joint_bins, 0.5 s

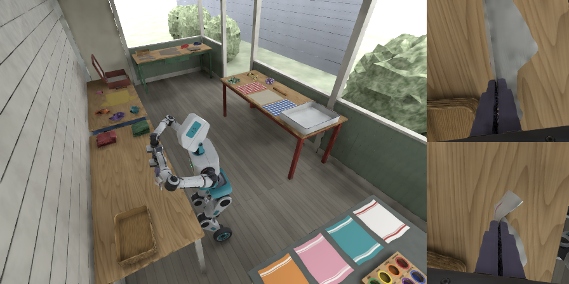R joints 131 46 -104 111 -68 86 -32, 437 -177 244, 23 7 -97, -97 -6 -23, 2. L joints 116 13 -84 95 103 -95 -3, 429 -13 245, 23 -4 -97, -97 -6 -23, 3. Torso joints 284. Base. Camera 295 1222 1506, -21 -74 -64, -95 32 -5

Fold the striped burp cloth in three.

116 128 123 134 123 122 131 0 115 130 123 136 124 135 132 1 128 128 128 128
